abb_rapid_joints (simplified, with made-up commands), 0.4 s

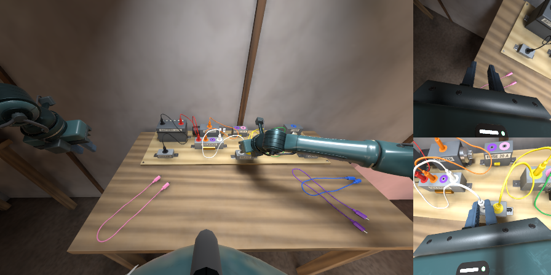R joints 83 48 -100 104 -139 48 -118, 583 -169 89, 68 19 -71, 27 -96 0, 13. L joints 98 82 -87 121 -104 83 -126, 438 382 210, 41 11 -90, 26 -97 0, 26. Torso joints 387. Base. Head 0 38. Camera 116 0 507, 79 0 -62, 0 -100 0
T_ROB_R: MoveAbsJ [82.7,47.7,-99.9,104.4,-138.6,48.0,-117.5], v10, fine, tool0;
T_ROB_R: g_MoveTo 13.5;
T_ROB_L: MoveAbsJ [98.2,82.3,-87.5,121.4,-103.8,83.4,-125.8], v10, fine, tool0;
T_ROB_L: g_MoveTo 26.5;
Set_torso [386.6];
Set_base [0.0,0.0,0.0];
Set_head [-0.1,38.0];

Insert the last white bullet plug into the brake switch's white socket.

T_ROB_R: MoveAbsJ [82.4,47.6,-100.0,103.8,-138.8,47.6,-117.5], v10, fine, tool0;
T_ROB_R: g_MoveTo 0.5;
Set_base [-0.1,0.0,0.0];
